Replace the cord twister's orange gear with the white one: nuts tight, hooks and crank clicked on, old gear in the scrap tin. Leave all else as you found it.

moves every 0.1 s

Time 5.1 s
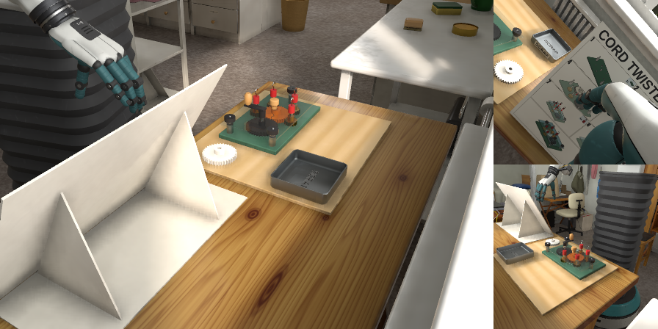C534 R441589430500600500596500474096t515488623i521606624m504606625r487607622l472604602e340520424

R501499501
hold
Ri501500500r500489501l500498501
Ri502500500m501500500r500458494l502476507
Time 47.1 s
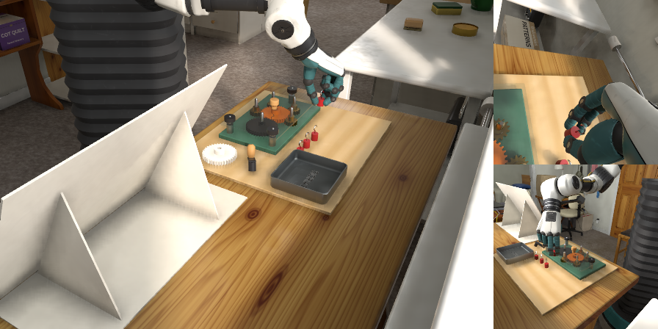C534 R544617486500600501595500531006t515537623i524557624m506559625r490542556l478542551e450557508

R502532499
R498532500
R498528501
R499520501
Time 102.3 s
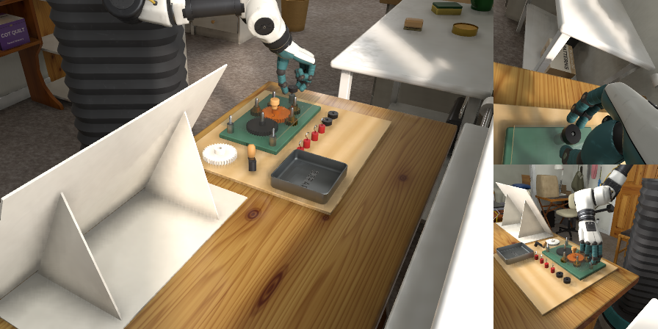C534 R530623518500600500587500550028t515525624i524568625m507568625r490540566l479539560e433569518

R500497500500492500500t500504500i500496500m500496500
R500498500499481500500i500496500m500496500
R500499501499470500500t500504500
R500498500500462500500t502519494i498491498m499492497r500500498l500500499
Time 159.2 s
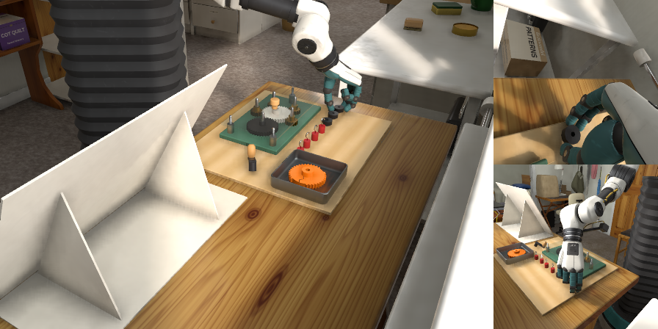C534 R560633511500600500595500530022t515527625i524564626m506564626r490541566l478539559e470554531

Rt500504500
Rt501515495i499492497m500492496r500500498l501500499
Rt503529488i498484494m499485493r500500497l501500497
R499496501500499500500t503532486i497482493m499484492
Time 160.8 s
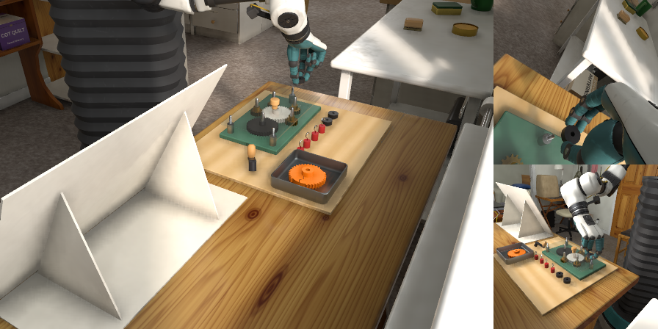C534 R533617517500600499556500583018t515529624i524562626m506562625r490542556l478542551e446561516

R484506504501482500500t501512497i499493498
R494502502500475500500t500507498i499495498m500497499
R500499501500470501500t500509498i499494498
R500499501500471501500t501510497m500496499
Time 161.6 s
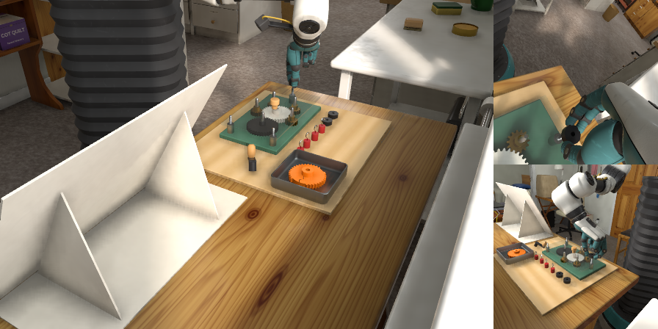C534 R531618518500600500500500600018t515530624i524562625m506562625r490543556l478542551e462556521

Rt501511498i499493498m500495499
Rt501510498m501496499
Rt501509498m501497499
Rt501507498i499495499m500498499
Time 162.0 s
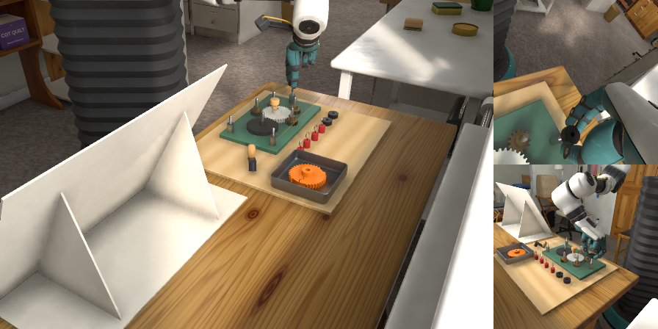C534 R531618518500600500500500600019t515529625i524562625m506562625r490543556l478542551e462555521

R499499502t500505499i500496499r500500501l500500501
R499500502t500504499m500499499r500499502l500499502
R499502501r500499503l500499503
R499502500t501505499i499497499
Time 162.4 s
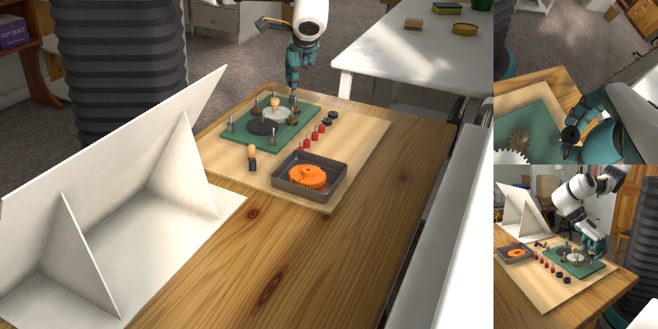C534 R531619518500600500500500600020t515528625i524562625m506562625r490542559l478541553e462555521

R499503501r500500502
R499502501t501507499m500498500l501500501
Rt501509498i499495499m500497499r500500499l501500500
Rm500496499r500500498l500501498
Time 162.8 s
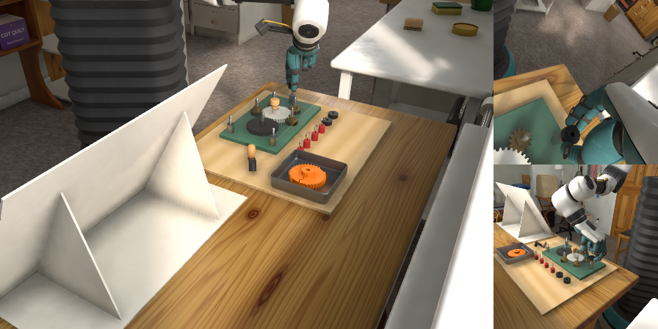C534 R531620518500600500500500600019t515529625i524563626m506563625r490542559l479541554e463555522

Rt501508498r500501497
Rt501506498m500497499r500501499
R499499501t501504499i499496499m500498500r500500501l501499501
R499502501499502500500m500499500l501499502
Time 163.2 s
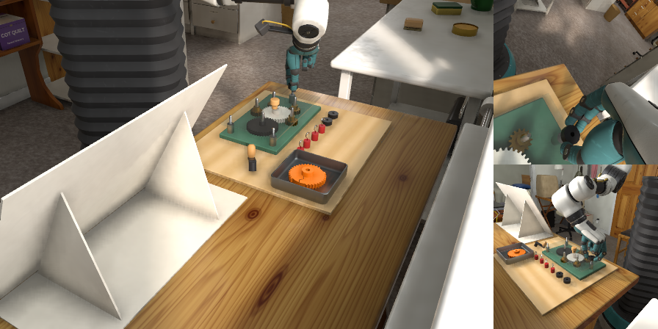C534 R531621518500600500500500600020t516528624i524563626m506562626r490542558l479541553e463555522

R499505500499505500500r500499502
R498504500500509500500t500504499
R498500500500514500500i500497499r500499502l500500501
R499498500500525499500t500503499l500499501
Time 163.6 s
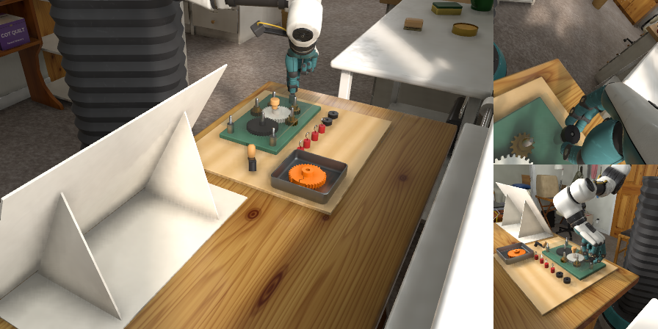C534 R531622518500600500515500599020t515528624i524563626m506563626r490541561l479540555e459557521

R499498500500536499500m500498499l500499501
R498499500500546500500t502505499i499495498m500496498
R498499501500549500500t502509498i498493498m499494497r500501499l500501499
R499498501500546499500t502513497i498491498m499492497r500501497l501501498
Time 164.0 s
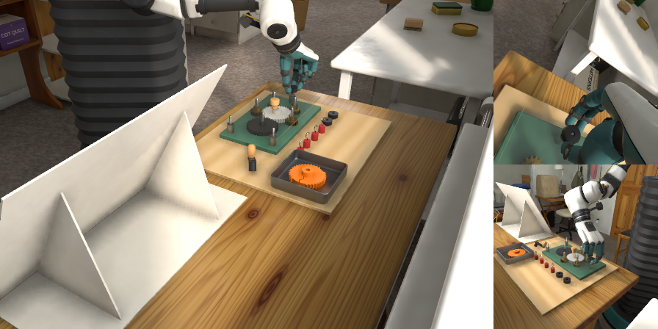C534 R530623518499600500569500572019t515529624i524563625m506563625r490541561l478540555e441564517

R499498501500538499500t503517495i498490497m499491496l501501498
R499498501500524499500t503517495i498489496m500491496r499501497l500501498
Rt503514496i498491497m500492497l500501498
Rt502511497i499492497m500494497r500501498
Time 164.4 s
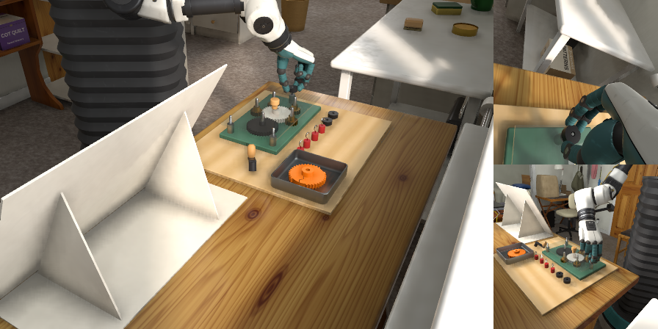C534 R530623518500600500587500550018t516530624i524562626m506563625r490543557l478541552e432567519

Rt502510498i499493498m500494498
Rl500500499
Rt501505499i499496499m500497499
Rt500500499i499500500m500499500l500500501
Rt500498500i500502500m500502500r500500501l500500501
Rt500496500i500504500m500504500
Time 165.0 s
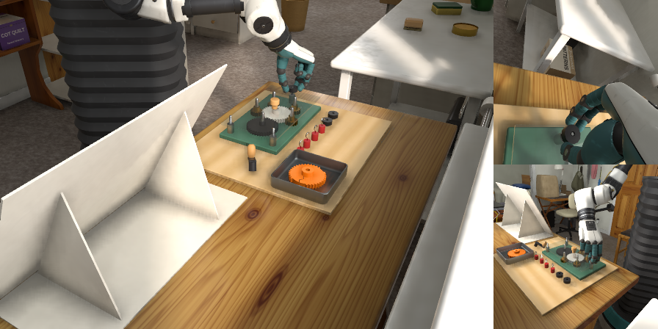C534 R530622518500600500587500550022t515528624i524564626m506565626r490543557l478542552e432567519

R500499503t500493500i500508499m500507499r500499502l500500501
R502501508t500496500m500506499l500500503
R505501513i500504500r500497504l501498505
R506500516m500501500r500497504l500499503
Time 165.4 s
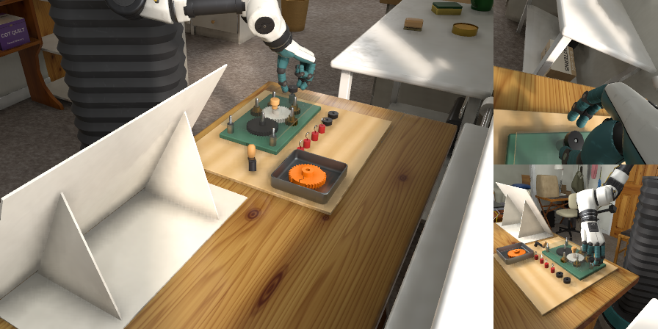C534 R531623521500600500587500550035t515522624i524572625m506571625r490540560l478540556e433568521

R510499516i500499500r500498504l500500502
R514498514t500502500i500499500l500500502
R519498507t499504500r500500502
R520498498t498505499r500501503l501499503
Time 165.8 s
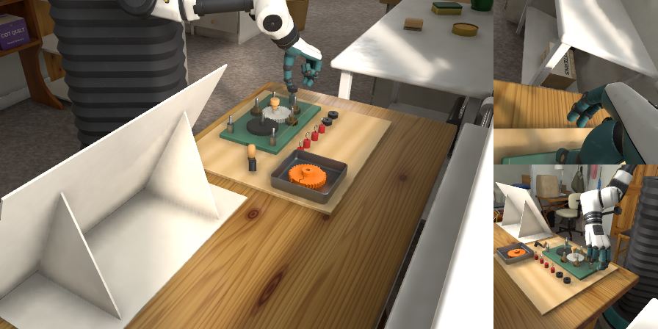C534 R537623526500600500587500550036t519520625i524571625m506571625r490539564l478540558e438569527

R517498488t497506499r500500502
R509498481t493504499r500501501
R498499479t493500500r500501501
R487499482t494496500
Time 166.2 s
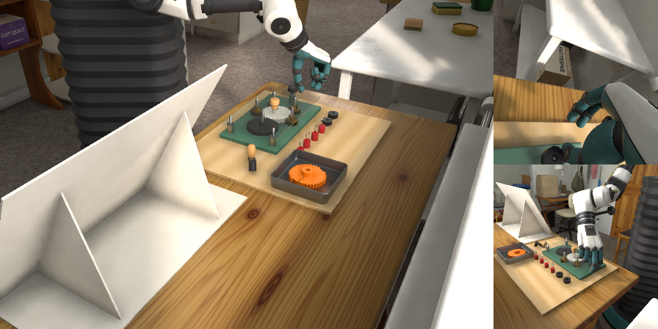C534 R540623519500600500587500550028t513528623i524571625m506571625r491540566l479539560e443567524

R481499492t497496501
R479499503t499495501
R484498513t502497501
R491498519t506497501
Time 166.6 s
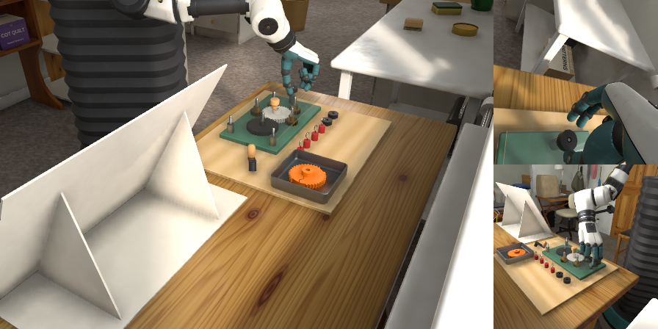C534 R533623519500600500587500550036t508520624i524571625m506571625r491540566l479539560e436568521

R501498521t508500500
R512499519t508504500
R519498511t506507499
R522498500t502509499
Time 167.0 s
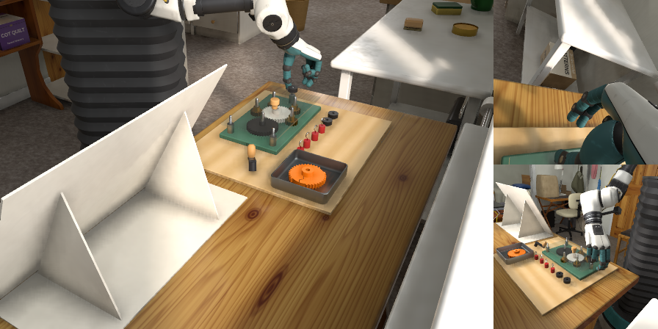C534 R536623525500600500587500550038t520518625i524571625m506571625r491540566l479539560e438569526

R518498489t499509499
R510498482t495507499
R499498479t493502500
R488499483t493498500
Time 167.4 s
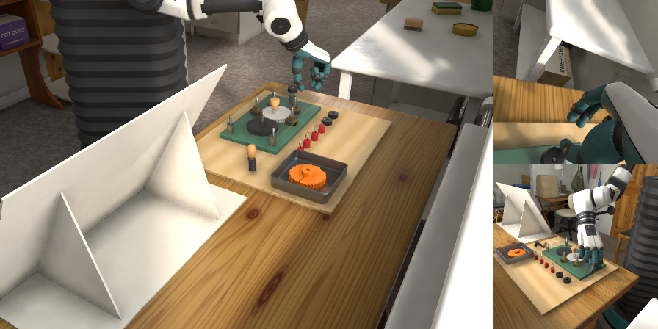C534 R540623519500600500587500550025t517531623i524571625m506571625r491540566l479539560e443567524

R481499491t494494501
R478500502t496492501
R482499512t500490502
R490499520t503491502
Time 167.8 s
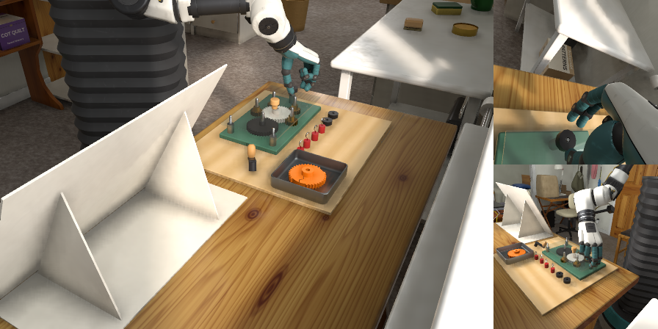C534 R533623519500600500587500550035t507521624i524571625m506571625r491540566l479539560e436568521

R501499522t507495501
R511499519t509501500
R518498511t507506500
R522498500t504510499
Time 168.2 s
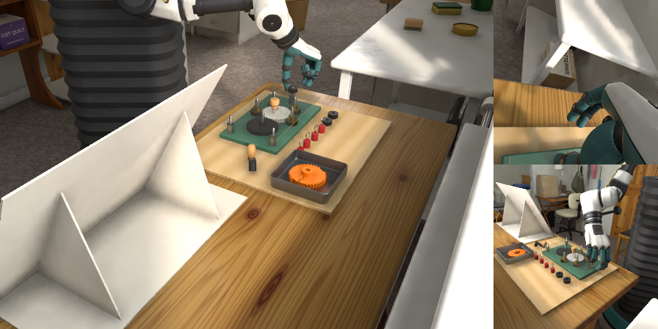C534 R536623525500600500587500550042t520514625i524571625m506571625r491540566l479539560e438569526

R518498490t500512499
R511498481t495510499
R499499479t492505500
R489499482t491499500
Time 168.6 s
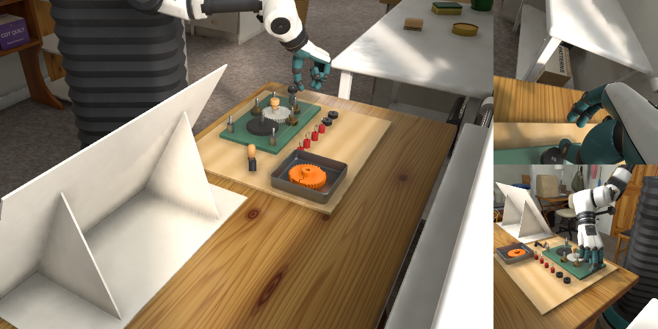C534 R540623519500600500587500550025t518531623i524571625m506571625r491540566l479539560e443567524

R481499491t493495501
R477499501t496492501
R480499512t500490502
R488500520t503491502
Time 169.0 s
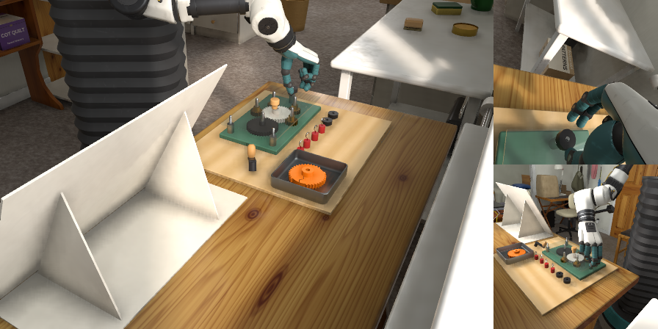C534 R532623519500600500587500550034t508522624i524571625m506571625r491540566l479539560e435567521

R501499524t507495501
R513499521t508500500
R521498511t506504500
R523499499t502506499
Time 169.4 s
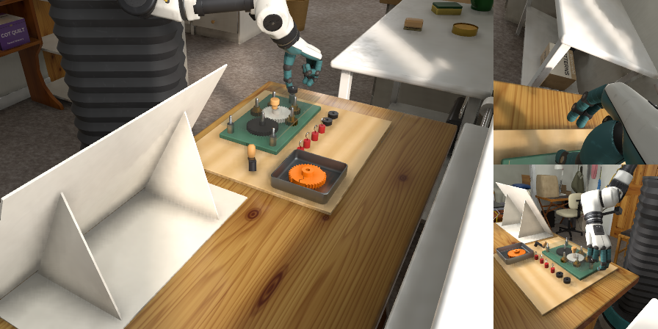C534 R537623526500600500587500550038t519518625i524571625m506571625r491540566l479539560e438569527

R518498487t499506499
R509498479t495505499
R497499477t495501500
R486499481t496498501
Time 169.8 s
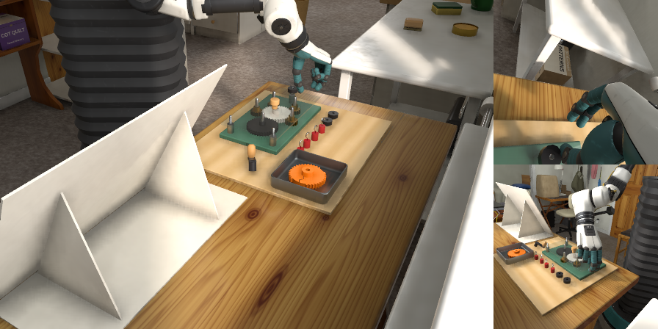C534 R540623518500600500587500550030t515526624i524571625m506571625r491540566l479539560e444566524

R479498492t498498501
R475498503t499497501
R479498511t501498500
R486499513
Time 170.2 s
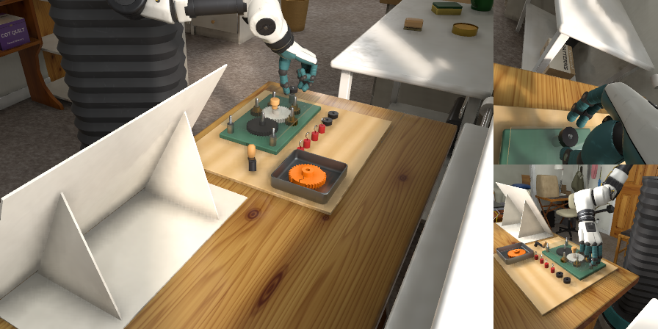C534 R531623519501600500587500550033t514523625i524571625m506571625r491540566l479539560e434567520

R494498507
R499499498
R501499493
hold
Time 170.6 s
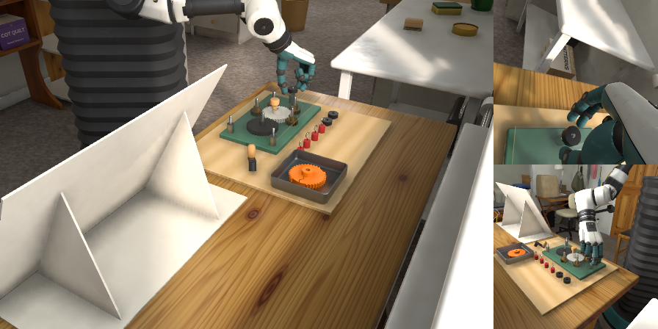C534 R531623518500600500587500550034t515522624i524571625m506571625r491540566l479539560e433567519

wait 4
R500499501
hold
R500499501
hold
hold
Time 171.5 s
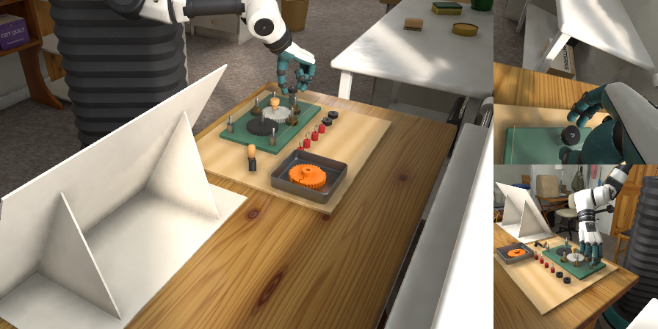C534 R531623518500600500587500550034t515522624i524571625m506571625r491540566l479539560e433567519

R499499500t500505500i500495500m500496500
R498499500500501500500
R498499500500504501500t500505500i500495500m500495500
R499498501500509500500t500504500i500496500m500495500
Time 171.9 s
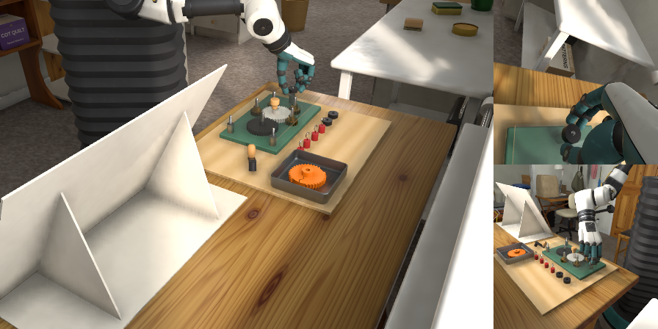C534 R530624518500600500588500547023t515528624i524566626m506566625r491540566l479539560e433568519

R499498501499522500500t500504499i499497499m500498499
R499498501499537500500t502521493i498489496m500491496r500500498l500500498
R499498502500547500500t504534485i497482493m499485493r500500497
R500498502500551500500t507542476i497476490m499480490l501500497
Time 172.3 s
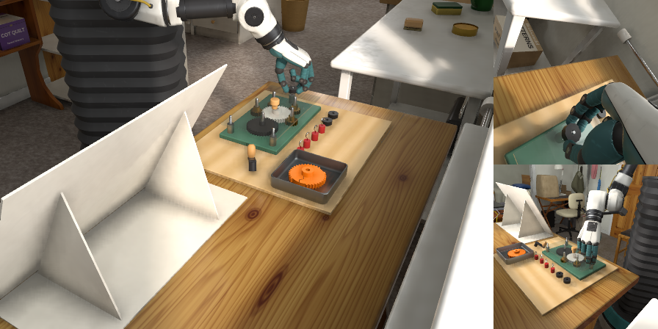C534 R530624518500600501600501497016t513533623i524564625m506563624r491540564l479539558e428572528

R500498502499553500500t508541477r499500497
R501497502499554500500t508539479m499481491r499500497l501500498
R501497502499554500500t509535483i493481493m498483493r500500497l500500498
R502497502499553500500t509528488i493485495m499487495r500500497l500500498
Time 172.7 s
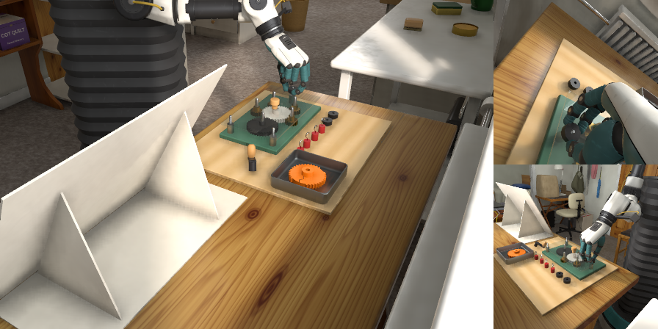C534 R530624518500600501572501431013t511534623i526563625m504561624r490540561l479540555e431575545

R502497502499547500500t510520492i494488496m501492497l500500498
R502497501499539500500t509512496i497491497m501496498r500501497l500501498
R502497501499524500500t508508498i498493498m501498499l500501498
Rt505506499i498494498m501500500r500501498l500501498
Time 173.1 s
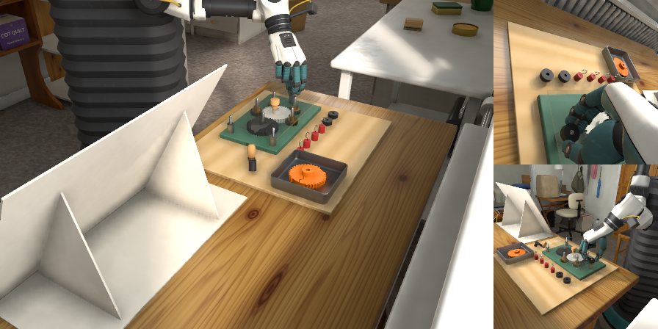C534 R530624518500600500534500406017t515531624i524564625m506562624r490541558l478541553e441574553

Rt504506499i498495499m501501500r500501498l500501498
Rt504510498i498493498m500499500
Rt504516495i499490497m500495498r499502499
Rt502509498i499494499m500497499r500501500
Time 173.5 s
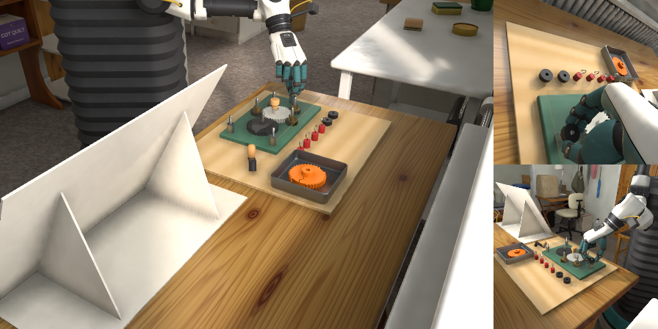C534 R530624518500600500534500406017t515531624i524564625m506562624r490542556l478541551e442573553

R501498501500499500500t501500500i500499500m501500500r500499501l500500501
R501498501500496500500t500497500i500502500m500503500
R501498501500491500500t500495500i500504500m500505500
R500498502500483500500t501494500i500507500m500507500r500500502l500499501
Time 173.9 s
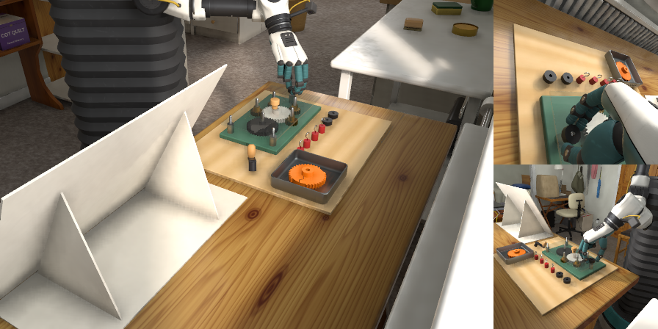C534 R531623518500600500542500409025t515527624i524567626m506566624r490541557l478541552e441574553

R499499501500473500500i500505500r500498503l501499503
R498499500500464500500m500503501r500499505l500500503
R499498499500458500500t500499500l500500503
R499498500500456500500l500500503
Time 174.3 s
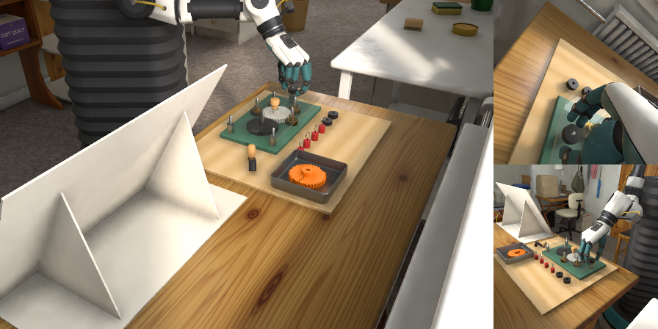C534 R531623518500600500580500441033t515523624i524571626m506570625r490540562l478541556e432575546

R499498500500456500500r500500502
R499498501500459500500r500500502
R500498501501466500500r500500502l500500501
R500499501501475500500r500500502
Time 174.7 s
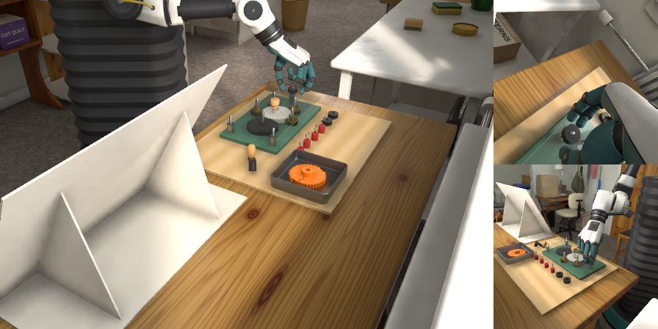C534 R530623518500600499599500489033t515523624i524571626m506570625r490540564l478540558e428574534

R500499501501487499500r500500502
Rl501499502
R499498501500500500500
Rl501499501
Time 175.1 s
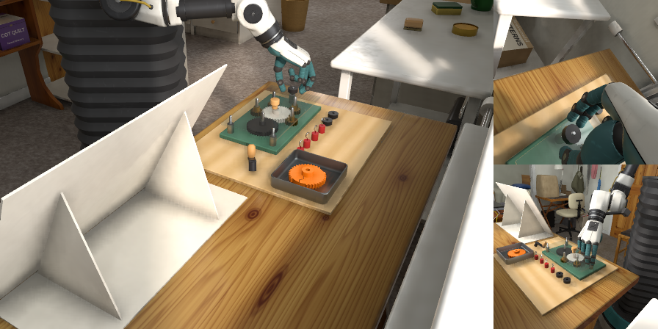C534 R530623518500600500600500496033t515523624i524571626m506570625r490540566l479539560e427573531

hold
Rt500504500i500494500m500495500
R500499500
R500499500500501500500t500504500i500493500m500495500
R500499500500503500500t500504500m500496500
